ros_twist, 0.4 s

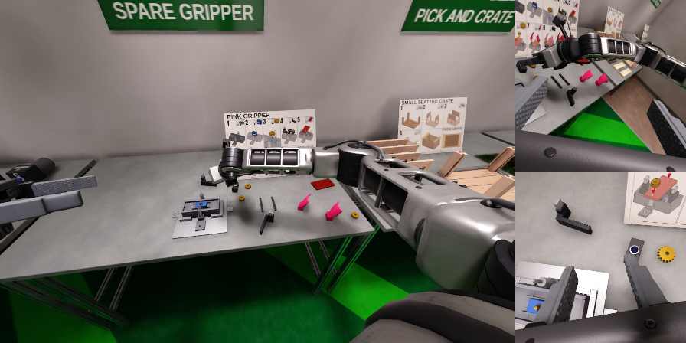R 611 -136 113, 64 2 -77, 3 -100 0, 52. L 408 128 341, 15 -97 -20, -90 -22 37, 110. Base. Camera 118 -37 525, 71 -34 -61, -43 -90 0

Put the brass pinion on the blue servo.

right_twist: {linear: {x: 0.040, y: -0.186, z: -0.046}, angular: {x: 0.01, y: 0.02, z: 0.64}}
right_gripper: {position: 0.052}
left_twist: {linear: {x: 0.000, y: 0.000, z: 0.000}, angular: {x: 0.00, y: 0.00, z: 0.00}}
left_gripper: {position: 0.110}
cmd_vel: {linear: {x: 0.000, y: 0.000}, angular: {z: 0.000}}
